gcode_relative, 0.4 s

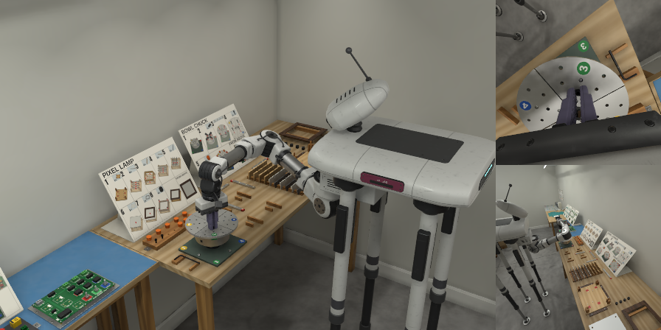R 580 270 985, 0 1 -100, 36 93 1, 8. Base. Camera -488 1559 2063, 51 -73 -45, -82 -57 -2

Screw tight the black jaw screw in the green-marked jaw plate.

G91 G1 X0.3 Y0.8 Z-0.1 A0.1 B0.6 C-51.2 S0.0
